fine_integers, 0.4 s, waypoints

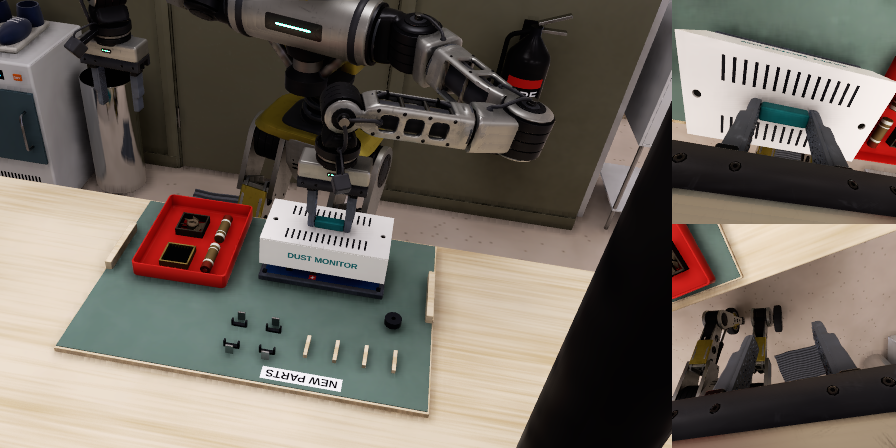R 323 -245 1024, 0 0 -100, 17 -99 0, 60. L 384 215 961, 0 0 -100, 25 -97 0, 50. Camera 1172 513 1614, -74 -27 -62, -40 91 8
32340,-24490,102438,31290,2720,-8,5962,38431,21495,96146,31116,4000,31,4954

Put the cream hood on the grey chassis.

32315,-24463,102453,31288,2719,-14,5962,38245,21414,94006,31114,4000,34,4377
